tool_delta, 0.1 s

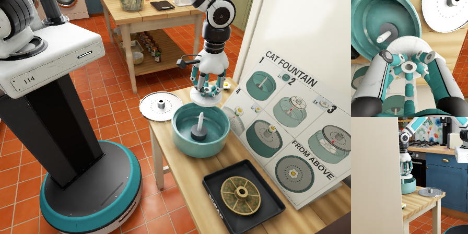R 115 416 540, 0 100 1, 59 -1 81, 23, tips 0 -20 146, 19 -6 146, 11 15 146, -12 15 146, -20 -6 146. Base. Camera 573, 1 71 70, 100 -2 0

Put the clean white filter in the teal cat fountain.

R483455491501500500485t500528482i465509473m477470471r523471471l536510472 B500500500
